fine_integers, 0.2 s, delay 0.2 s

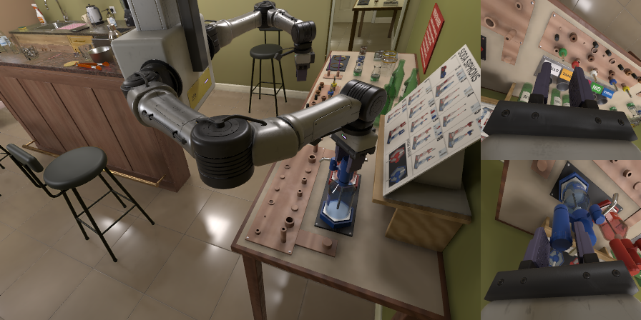R 574 -246 290, 0 1 -100, -55 84 0, 38. L 418 299 283, 0 0 -100, -16 99 0, 29. Base. Camera 472 -793 751, -25 72 -65, 97 24 -10
57406,-24558,29039,-8939,30068,76,3785,41845,29868,28329,2582,-31293,-32,2926,0,0,0

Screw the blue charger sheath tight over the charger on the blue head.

57418,-24544,29058,-8943,30064,76,2185,41833,29863,28330,2582,-31293,-27,2926,3,8,-2
